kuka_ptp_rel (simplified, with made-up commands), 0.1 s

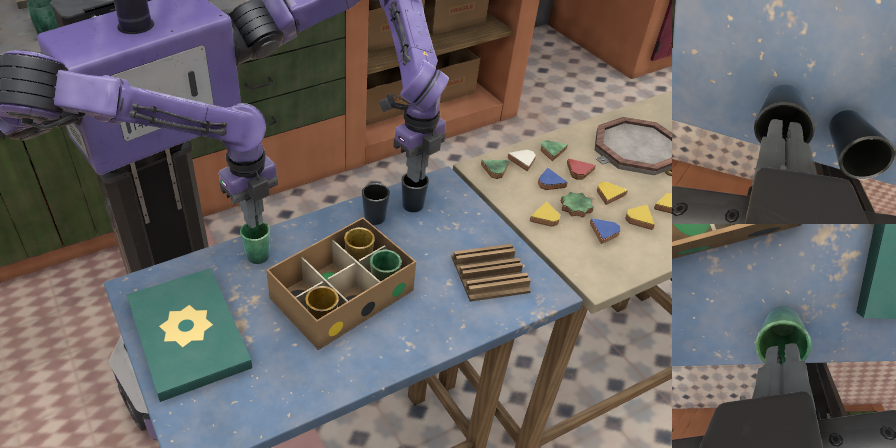R joints 128 8 59 107 105 71 -120, 388 31 107, 0 0 -100, 0 -100 0, 5. L joints 147 68 25 109 -49 -89 54, 456 383 92, -1 0 -100, 0 -100 0, 5. Torso joints 741. Base. Camera 1286 -414 1010, -60 42 -68, 59 81 -1

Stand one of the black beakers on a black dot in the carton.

R: GRIP(7.4)
L: PTP_REL {A1 -0.51, A2 -0.07, A3 -0.14, A4 0.01, A5 -0.54, A6 0.78, A7 -0.22}
L: GRIP(7.7)
